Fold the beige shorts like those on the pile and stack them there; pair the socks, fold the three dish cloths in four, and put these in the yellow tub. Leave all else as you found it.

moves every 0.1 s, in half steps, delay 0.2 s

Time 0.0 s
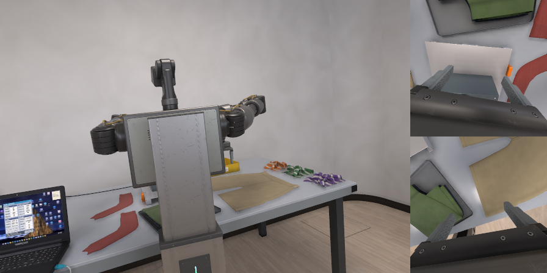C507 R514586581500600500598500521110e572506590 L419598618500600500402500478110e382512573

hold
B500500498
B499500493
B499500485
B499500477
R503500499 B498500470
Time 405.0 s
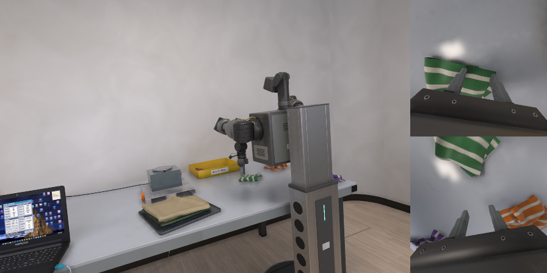C507 R608611681500600500478500598046e659512696 L557635685498600492532508594054e525536648

L501516498
L501514498500502500500
L500512500
hold
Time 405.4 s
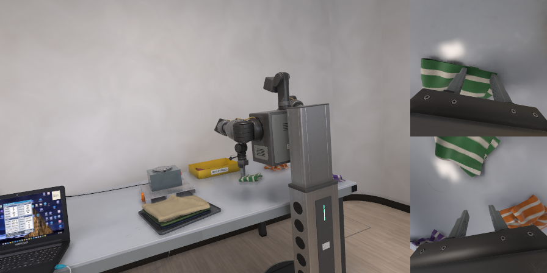C507 R608611681500600500478500598046e659512696 L557638685498600493533508594053e526538648

L501508498
hold
hold
hold
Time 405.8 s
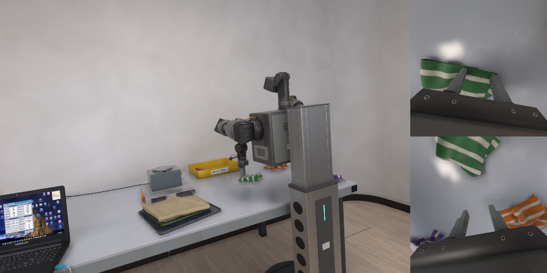C507 R608611681500600500478500598046e659512696 L557638686498600493533507594053e526538648

L499506497
hold
L500506500
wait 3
L499506497499500502490
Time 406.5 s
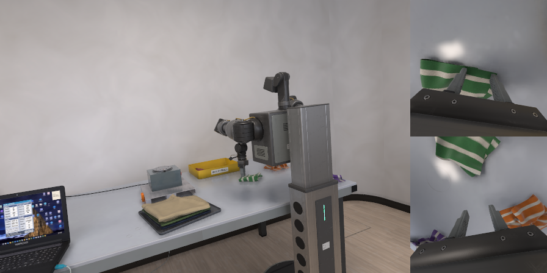C507 R608611681500600500478500598046e659512696 L557638686498600493533507594053e526538648

L499506497499500502490
L501506498499500502490
L501506498497500501490
L499506497498500499490
L499506497498500499490
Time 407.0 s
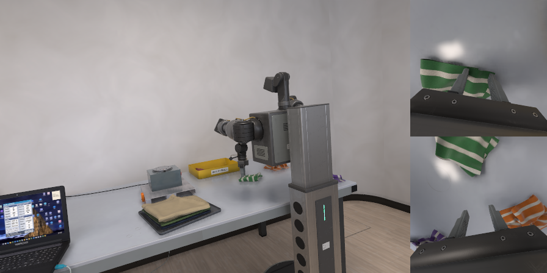C507 R608611681500600500478500598046e659512696 L557638686497600494533507594043e526538648

L499506497497500501490
L499506497497500501490
L499506497499500502490
L498506499500500500490
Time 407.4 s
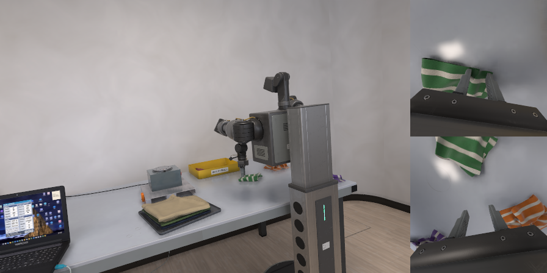C507 R608611681500600500478500598046e659512696 L557638686498600493533507594033e526538648

L498508499500500500490
L499506497497500501490
L499506497499500502492
L498506499500500500493
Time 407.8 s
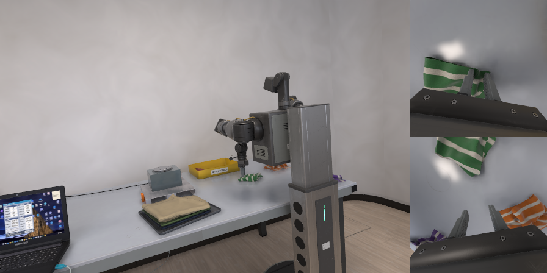C507 R608611681500600500478500598046e659512696 L557638686498600493533507594017e526538648

L498508499500500500494
L498508499500500500495
L498506499499498502495
L498506499500498500495
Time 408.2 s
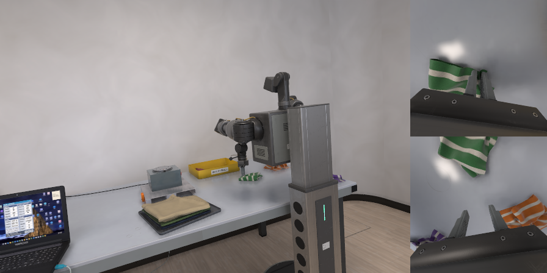C507 R608611681500600500478500598046e659512696 L557638685498600493534507594010e526538648

hold
L500508500500500500500
hold
L500506500
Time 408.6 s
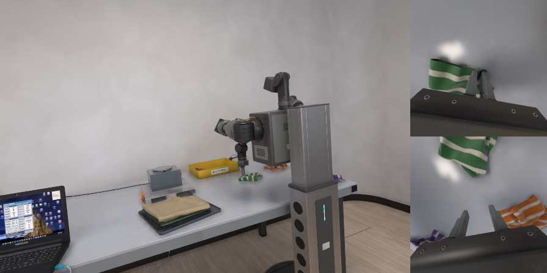C507 R608611681500600500478500598046e659512696 L557638685498600493533507594009e526538648

hold
hold
hold
hold
L498492499
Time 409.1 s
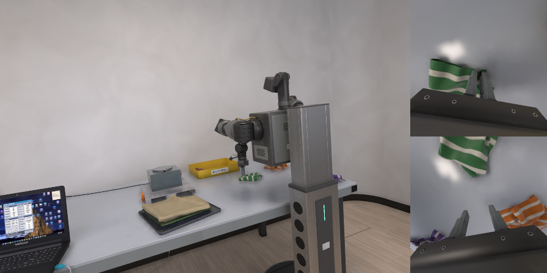C507 R608611681500600500478500598046e659512696 L557638685497600493533508594009e526538648

L495482496503500499500
L493466490
L493454486503500499500
L492450483504498500500
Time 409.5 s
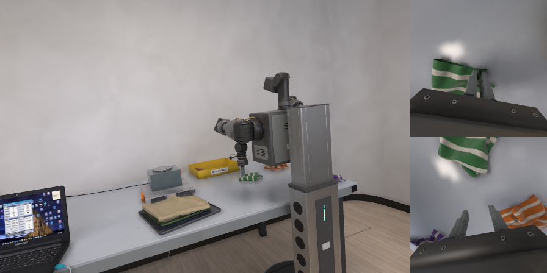C507 R608611681500600500478500598046e659512696 L556636685498600494533507594004e525537648

L492452479505500498500
L489456475503500497500
L487456472503500497490
L488458468
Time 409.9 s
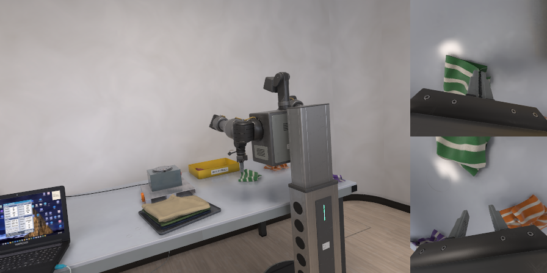C507 R608611681500600500478500598046e659512696 L555626681499600497533503594004e518530646

L488460464503500499500
L490470469503500499500
L491480476
L497490488
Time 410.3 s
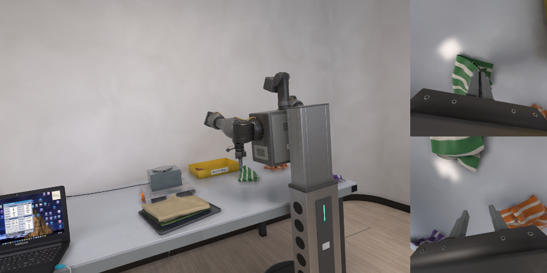C507 R608611681500600500478500598046e659512696 L553618675499600500533501594003e510523642

hold
hold
hold
hold
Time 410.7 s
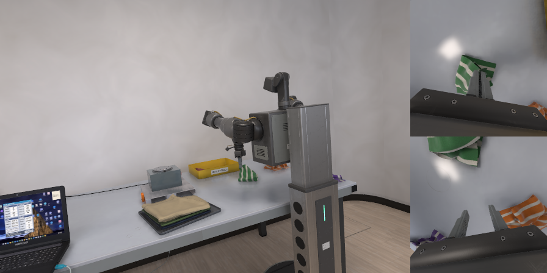C507 R608611681500600500478500598046e659512696 L552616673500600500533500594003e507521640

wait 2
R497500501500492500503 L498496495
R497500501500482500500 L497490488
R493500501500472500500 L493486481
R490500502500464500500 L491484476e484478488
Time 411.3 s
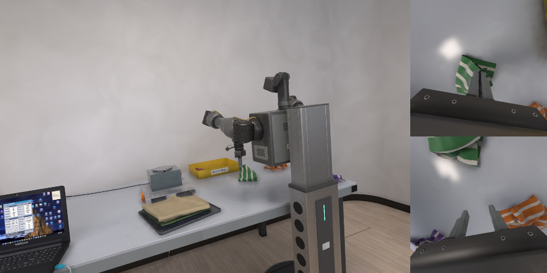C507 R607611681500600500476500597046e658512696 L552616672500600500533500594003e507521640

R488500503500462500500 L490484473e482480487
R488500501500460500500 L490484473
R488500503500460500500 L490486473
R488500503500460500500 L488488473
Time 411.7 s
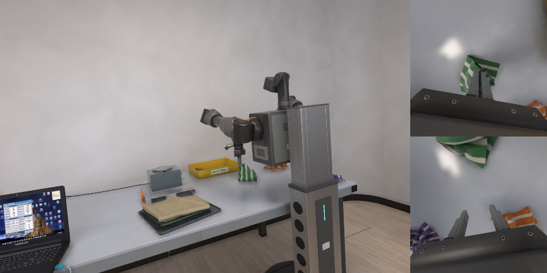C507 R606611682500600500455500589049e657512696 L550613668500600500533500594003e504518638

R485500504500462500500 L491492472
R484500501500462500500 L491496472
R483500503500462500500e480492495 L491498472
R482500505500460500500 L489500471
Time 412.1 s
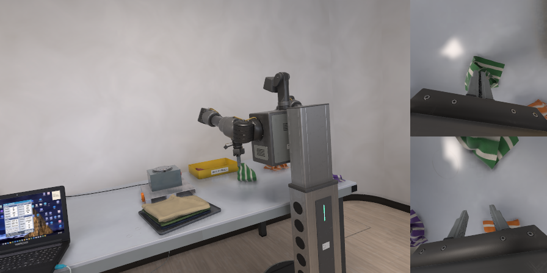C507 R603611682500600500432500573049e654512696 L548610662500600500533500594003e500516636

R480500504502462501500 L487502470
R479502503500462500500 L488504468
R479502503500462500500 L488504468
R476502504500460500500 L488504468
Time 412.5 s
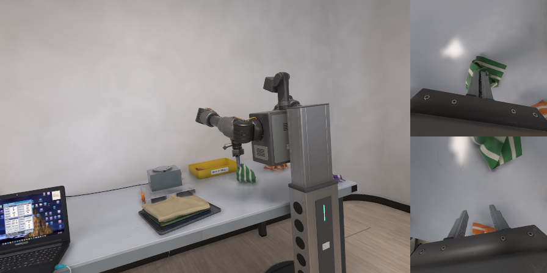C507 R599612683500600500415500552049e651511695 L546610657500600500533500594003e496516634

R474502503500460500500 L487506470
R474504503500462500500 L487508470
R474504503500462500500 L487508470
R474504503500462500500e473494492 L489506471
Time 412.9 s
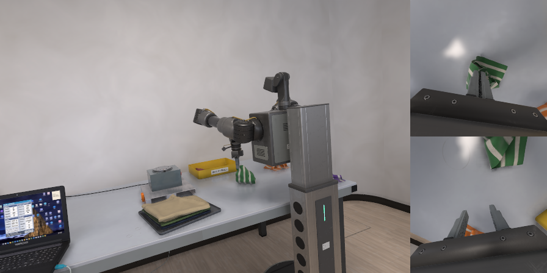C507 R595612684500600500404500527049e646511694 L544611650500600500533500594003e492516631

R472502503502460501500 L490508473
R471502502502462501500 L490508473
R471506502500460500500 L490510473
R471508502500462500500 L490512473
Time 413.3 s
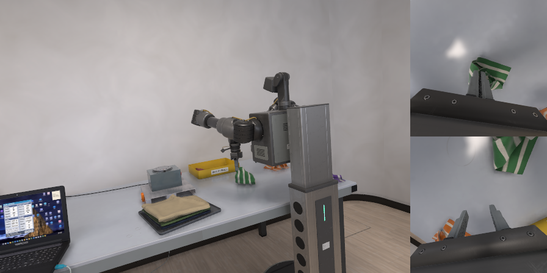C507 R589613684500600500400500500049e640510693 L542613645500600500533500594003e489518629

R469508501499462502500 L492514474
R467506500499462502500 L492514474
R467506500500460500500 L493512477
R468508498500460500500 L492512479
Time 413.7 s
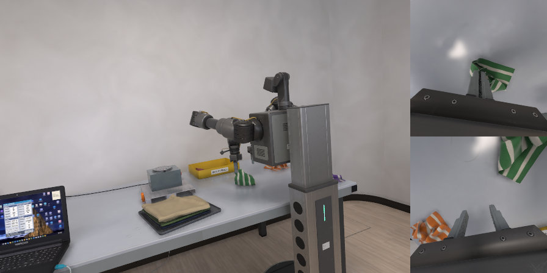C507 R583614685500600500404500473049e634511691 L540615639500600500533500594003e487520628

R466510497500460500500 L494510484e493502497
R468510498500462500500 L495508487
R467508496500462500500 L496506489
R469508496502462501500e466496482 L498506490
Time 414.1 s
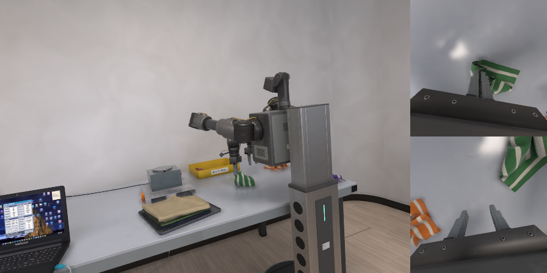C507 R576616685500600500415500447049e628512689 L538618635500600500533500594003e485522627

R467510496502462501500 L497504492
R467510496500460500500 L497504492
R467510496499462502500 L496504494
R466510497499462502500e471512487 L498504495
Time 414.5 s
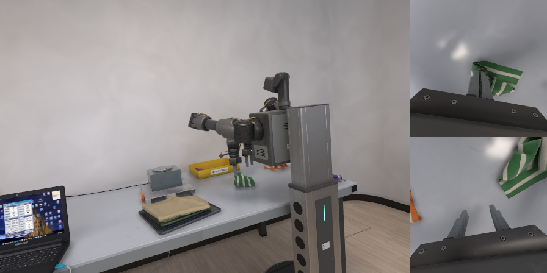C507 R570618684500600500432501426049e620512685 L538619633500600500533500594003e484522627

R465512495500462500500e472522489
R466512493500462500500e472524489 L499502497
R472510494500470500500e478516490 L499500497
R482506496500478500500e485512493
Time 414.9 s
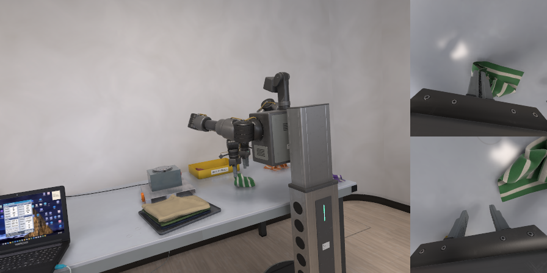C507 R563620683500600500455500411049e614514682 L537620632500600500533500594003e484523627

R492502498502488501500
hold
R500500500
hold
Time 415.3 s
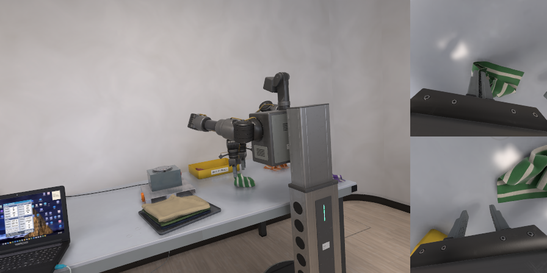C507 R558621682500600500470500404049e611517681 L537620632500600500533500594003e484523626

hold
R496500489500502500500 L500500500504500495500
R491502476500504500500 L500500500510500489500
R487506461500504500500 L499500497514500484500
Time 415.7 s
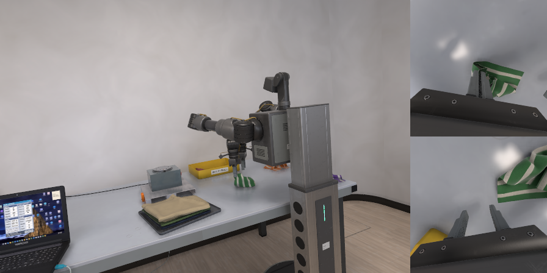C507 R558622682500600500470500404049e611517681 L537620632500600500533500594003e484523626

R483510452498506499500 L497500497516500481500
R481516451498506499500 L497498497519500478500
R480522453500506500500e478530490 L498498499519500478500
R481524456500506500500e481540493 L501500498519500478500
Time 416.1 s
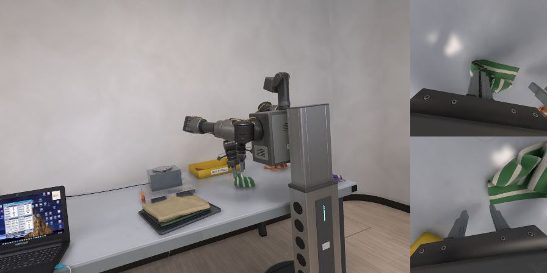C507 R556623674500600500467500406049e608518679 L537620632511599510532487594003e476526620

R483528457500506500500 L503500499516500479500
R482536458 L501498498516500481500
R481542460 L498498499515500483500
R486538469 L499500497513500486500
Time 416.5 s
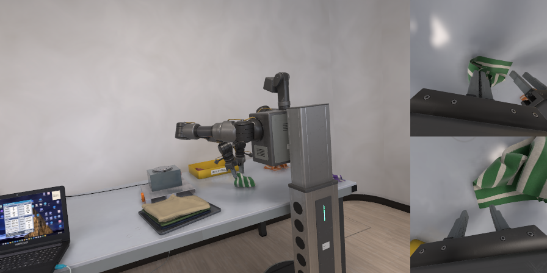C507 R552628665500600500463500407049e604525677 L537620631525594521529472591003e464533605

R490530480e489532495 L500500500509498491500
R496518489 L502500501504498495500
hold
hold
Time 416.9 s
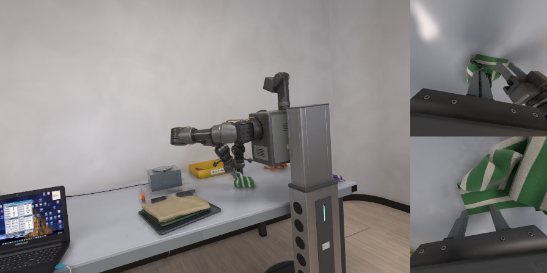C507 R549635659500600500463500407049e599532674 L536620631533590529526462589003e458539594

hold
hold
hold
R501500498
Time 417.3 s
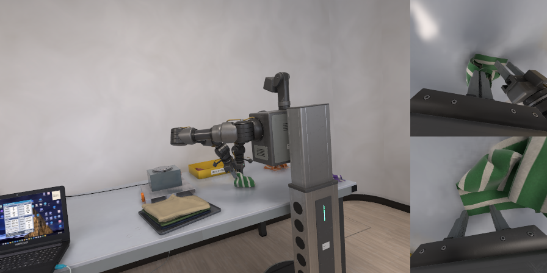C507 R549636659500600500463500407049e599533674 L537620631533590529526462589003e457540593

R498502495499502502500
R498504490499504502500
R496504489500504500500
R498504490
R497502492500502500500
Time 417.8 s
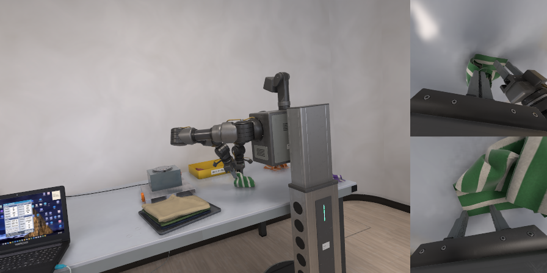C507 R549636658500600499462499408049e599534674 L537620631533590529526462589003e457540593

hold
hold
hold
R500502500
R500508500
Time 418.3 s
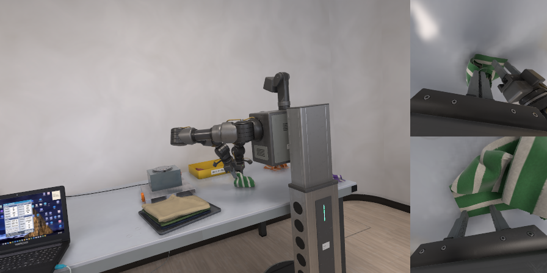C507 R548637657500600499461499408049e598535673 L537620631533590529526462589003e457540593

R500512500
R501512498
R501510498502500501500
R501508498502500501497
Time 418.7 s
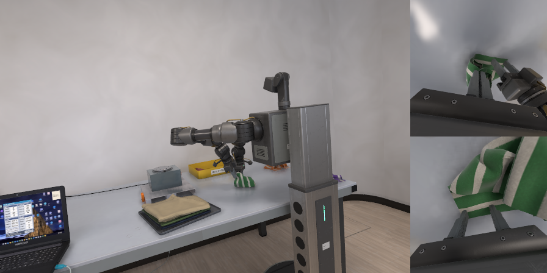C507 R548638657500600499461499408049e598536673 L537620631533590529526462589003e457540593

R501508498500500500509 L500500500
hold
R502506501
hold
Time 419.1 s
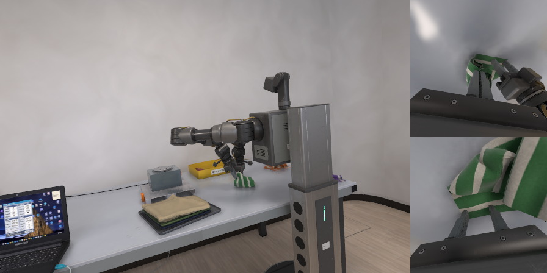C507 R548638657499600500460500408047e598536673 L537620631533590529526462589003e457540593

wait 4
R500504500500500500490
R500506500500500500490
R500506500500500500490
R503506499500500500490
R503506499500500500490
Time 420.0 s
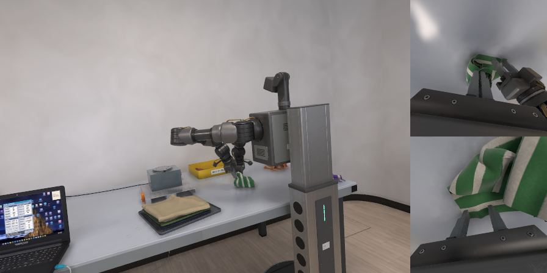C507 R548638657499600500460500408038e598536673 L537620631533590529526462589003e457540593

R502506501498500499490
R500506500499500497490
R500506500501500498490
R501506498500500500491
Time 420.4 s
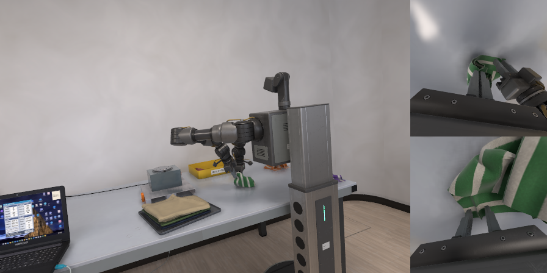C507 R548638657499600500461500408028e598536673 L537620631533590529526462589003e457540593

R501504498500500500491
R502506501500500500495
R502506501500500500495
hold
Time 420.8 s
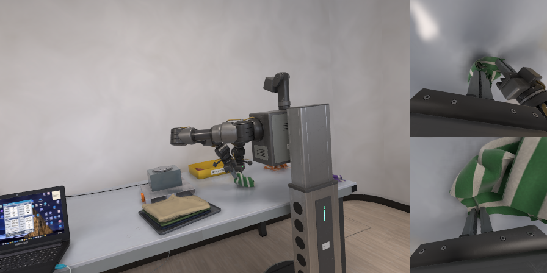C507 R548638657500600500460500408009e597536672 L537620631533590529526462589003e457540593

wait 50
R502502501 L500496500
R502488501e500488500 L500482500e499480497
R500470500e500468500 L500464500e499462497
R500452500e498450499 L502450501e500448500
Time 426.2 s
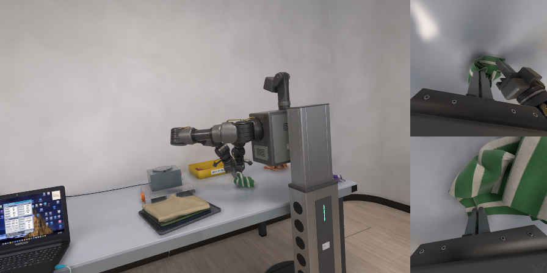C507 R548638657500600500460500408003e598536672 L537619631533590529526462589003e457540593

R501446498e500446500 L503446499e500446500
R501446498e502446501 L500446500e498446499
R500456500e500454500 L500456500e499456497
R500470500e500470500 L500472500e500470500
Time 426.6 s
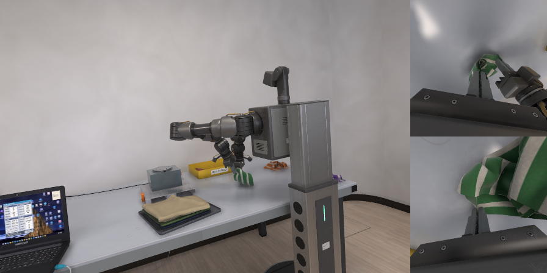C507 R548630657500600500460500408003e597527672 L537610631533590529526462589003e457530593

R500488500e500490500
Re499498502
hold
hold
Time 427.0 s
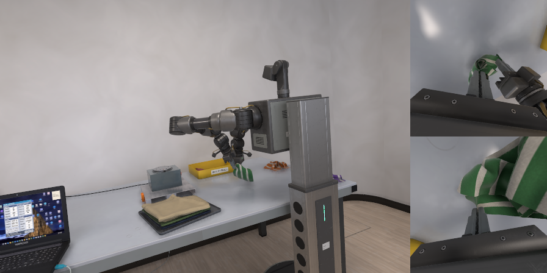C507 R548624657500600500460500408003e597521672 L537604631533590529526462589003e457524593

hold
hold
hold
hold
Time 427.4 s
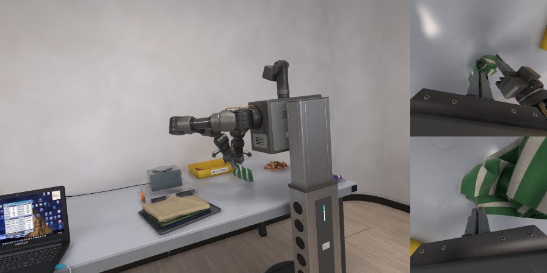C507 R548624657500600500460500408003e597521672 L537604631533590529526462589003e457524593

R504488511497504503500 L500498504500506504500
R510476522491508505500 L498494510499510511500
R516460536486512507500 L498490519499516517500
R523452541482516509500 L498486523497520521500
R525446540482518511500 L498482523497522521500
R526444534482518511500 L497478521498522523500
